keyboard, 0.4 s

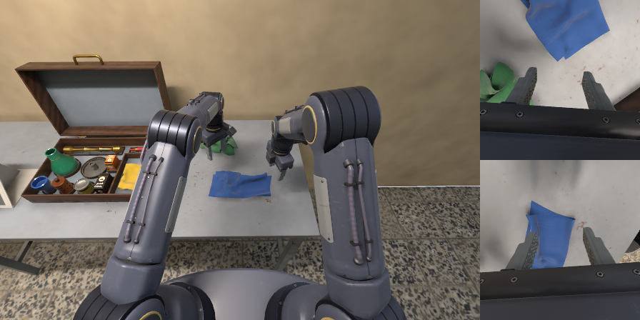R 137 668 476, 0 100 0, 35 0 -94, 61. L -94 668 563, 0 99 -14, -70 -10 -71, 61. Base. Head 0 52. Camera 801, 0 79 62, 100 0 0

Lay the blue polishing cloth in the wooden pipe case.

R> a13 f6 s5 i1 q7 L> d10 f7 s2 e5 l1
